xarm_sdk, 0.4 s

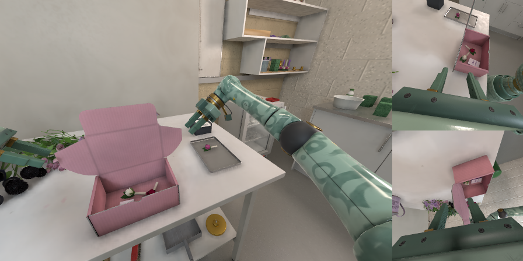R 635 -225 1119, 8 73 -68, -99 11 0, 47. L 637 221 1115, 7 -73 -68, -100 -9 0, 46. Base. Head -24 27. Camera 167 -38 1360, 81 -37 -45, -41 -91 0
right.set_servo_cartesian([634.8, -225.4, 1118.8, -179.9, 47.3, -96.3])
right.set_gripper_position(362)
left.set_servo_cartesian([636.7, 221.2, 1115.0, 179.7, -47.3, -84.5])
left.set_gripper_position(352)
base.move(0.0, 0.0, 0.0)
head.move(-24.4, 26.8)

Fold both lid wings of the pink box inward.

right.set_servo_cartesian([643.6, -206.0, 1101.0, -179.6, 47.7, -95.1])
right.set_gripper_position(339)
left.set_servo_cartesian([643.1, 206.6, 1096.7, 179.6, -47.3, -83.8])
base.move(0.1, 0.2, 0.0)
